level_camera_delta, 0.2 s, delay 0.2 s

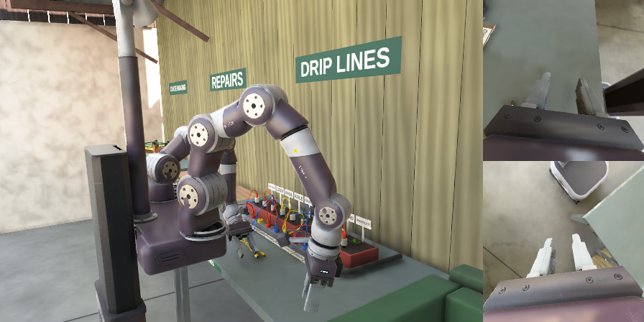R 140 455 751, -20 97 12, 6 -11 99, 32. L 4 580 1304, 34 62 -70, -91 3 -41, 47. Base. Camera 636, -1 17 99, 100 4 0

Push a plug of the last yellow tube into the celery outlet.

R504499508499500501500 L504504507499500500500 B575543501
